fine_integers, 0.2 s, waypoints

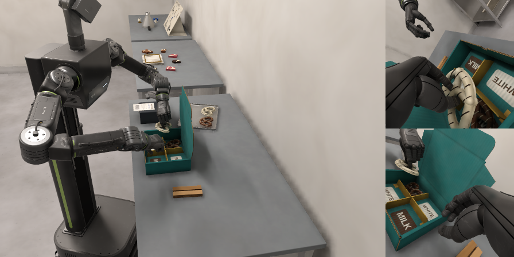R 443 -197 168, -9 32 -94, 60 77 21, 14, tips 13 26 105, 20 52 105, 6 52 105, -8 34 56, -18 33 50. L 405 57 124, 22 -10 -97, -20 97 -14, 4, tips 12 -28 105, 13 -52 105, 6 -37 54, -9 -36 49, -18 -35 44. Base. Camera 805 -1187 945, -17 82 -54, 97 22 3
44335,-19728,16750,-9127,-27810,-4170,1362,1265,2605,10452,2037,5212,10531,561,5241,10540,-849,3400,5554,-1755,3258,5023,40500,5695,12404,-3206,29045,-1794,364,1169,-2816,10455,1293,-5164,10527,576,-3717,5450,-868,-3558,4868,-1837,-3461,4413,0,0,0

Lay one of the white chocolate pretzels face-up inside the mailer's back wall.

44326,-19760,16742,-9128,-27814,-4178,1323,1263,2568,10457,2036,5218,10531,559,5248,10538,-853,3402,5519,-1724,3261,5022,44758,-71,11074,-4458,27816,-316,25,1270,-3598,10248,1400,-4428,10320,566,-3709,5518,-874,-3570,4857,-1809,-3463,4402,0,-2,1
